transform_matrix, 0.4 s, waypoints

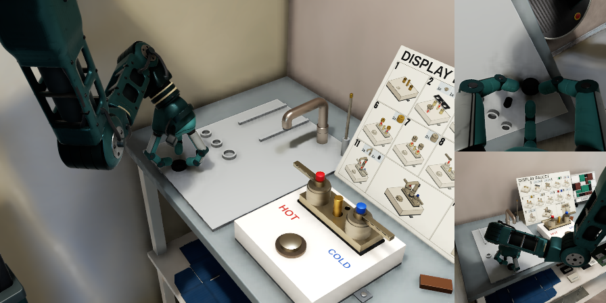R 363 147 16, 0 0 -100, -35 94 0, 35, tips 0 -29 137, 21 12 134, -21 12 134. Base. Camera -131 -602 693, 52 61 -59, 74 -67 -4
matrix: -0.935 -0.355 -0.003 0.363 -0.355 0.935 -0.001 0.147 0.003 0.000 -1.000 0.016; gripper: 0.035; thumb: 0.000 -0.029 0.137; index: 0.021 0.012 0.134; middle: -0.021 0.012 0.134
base: 0.000 0.000 0.000

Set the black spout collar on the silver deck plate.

matrix: -0.935 -0.354 0.000 0.363 -0.354 0.935 -0.001 0.147 0.000 -0.001 -1.000 0.017; gripper: 0.042; thumb: 0.000 -0.030 0.137; index: 0.025 0.014 0.136; middle: -0.026 0.015 0.136
